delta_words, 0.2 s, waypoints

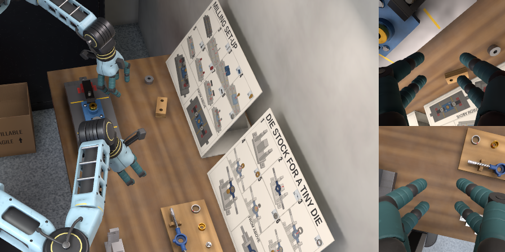R -36 1351 973, 37 90 21, 50 -1 -87, 38, tips 19 -27 131, 19 27 131, -19 27 131, -19 -27 131. L -102 1412 1333, 22 97 5, 37 -13 92, 45, tips 19 31 131, 19 -31 131, -19 -31 131, -19 31 131. Base. Camera 2387, 7 76 64, 100 -8 0

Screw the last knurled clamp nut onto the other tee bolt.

R right 0 open 1t500500499i500500500m500501500r500500500 L right 36 down 2 away 60 tipnear 1 ccw 11 tipleft 1 open 1i500499500m500500500r500500500 B500500500
